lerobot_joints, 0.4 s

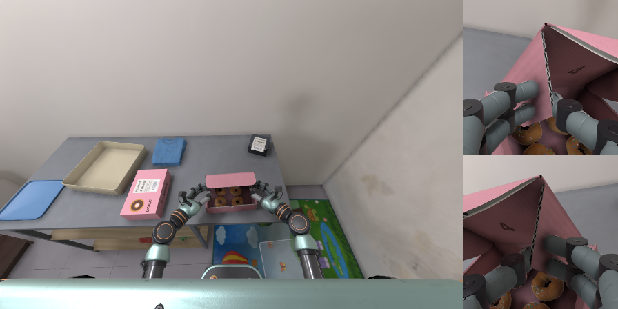R joints -24 -2 112 69 -38 32, 458 -90 154, 79 57 -25, 50 -81 -30, 4, tips 0 -10 146, 12 10 146, -12 11 147. L joints -30 -5 116 64 -33 34, 443 117 154, 84 -47 -25, -40 -87 30, 5, tips 0 11 146, 12 -10 146, -12 -12 148. Torso joints 786. Base. Head 0 50. Camera 121 10 768, 64 0 -76, 0 -100 1
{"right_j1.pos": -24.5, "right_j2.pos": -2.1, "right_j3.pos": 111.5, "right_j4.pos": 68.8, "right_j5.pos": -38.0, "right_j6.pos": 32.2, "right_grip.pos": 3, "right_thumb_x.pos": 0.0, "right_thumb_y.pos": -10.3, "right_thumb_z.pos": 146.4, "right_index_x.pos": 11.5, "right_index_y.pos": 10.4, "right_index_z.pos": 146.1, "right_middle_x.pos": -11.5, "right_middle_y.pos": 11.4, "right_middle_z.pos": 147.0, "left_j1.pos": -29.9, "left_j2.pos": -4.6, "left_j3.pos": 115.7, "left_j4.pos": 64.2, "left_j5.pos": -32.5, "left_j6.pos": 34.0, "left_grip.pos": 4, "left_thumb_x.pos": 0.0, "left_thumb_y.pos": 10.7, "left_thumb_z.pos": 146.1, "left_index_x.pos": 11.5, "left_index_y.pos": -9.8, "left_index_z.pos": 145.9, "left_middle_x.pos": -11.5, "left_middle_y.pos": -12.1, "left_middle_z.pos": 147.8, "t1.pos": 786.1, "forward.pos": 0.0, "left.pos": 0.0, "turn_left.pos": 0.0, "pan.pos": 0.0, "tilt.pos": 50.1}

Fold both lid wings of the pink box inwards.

{"right_j1.pos": -27.4, "right_j2.pos": -3.0, "right_j3.pos": 100.6, "right_j4.pos": 96.9, "right_j5.pos": -32.7, "right_j6.pos": -8.3, "right_grip.pos": 0, "right_thumb_x.pos": 0.0, "right_thumb_y.pos": 6.9, "right_thumb_z.pos": 137.7, "right_index_x.pos": 11.5, "right_index_y.pos": -4.1, "right_index_z.pos": 140.7, "right_middle_x.pos": -11.5, "right_middle_y.pos": -3.9, "right_middle_z.pos": 141.1, "left_j1.pos": -32.4, "left_j2.pos": -5.8, "left_j3.pos": 103.8, "left_j4.pos": 100.3, "left_j5.pos": -27.0, "left_j6.pos": -13.8, "left_grip.pos": 0, "left_thumb_x.pos": 0.0, "left_thumb_y.pos": -6.8, "left_thumb_z.pos": 137.5, "left_index_x.pos": 11.5, "left_index_y.pos": 3.4, "left_index_z.pos": 141.4, "left_middle_x.pos": -11.5, "left_middle_y.pos": 5.5, "left_middle_z.pos": 140.8, "t1.pos": 785.8, "forward.pos": 0.0, "left.pos": 0.1, "turn_left.pos": 0.0, "pan.pos": 0.0, "tilt.pos": 50.1}
